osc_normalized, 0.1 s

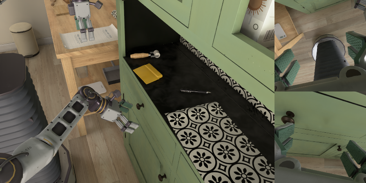R 612 -295 789, 77 -15 -62, -16 -99 4, 112. L 508 -4 1063, 0 0 -100, 0 -100 0, 112. Camera 387 -914 1490, 28 71 -64, 93 -37 0

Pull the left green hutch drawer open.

[0.008, 0.080, -0.003, 0.001, -0.043, 0.034, -1.00, 0.000, 0.000, 0.000, 0.000, 0.000, 0.000, -1.00]
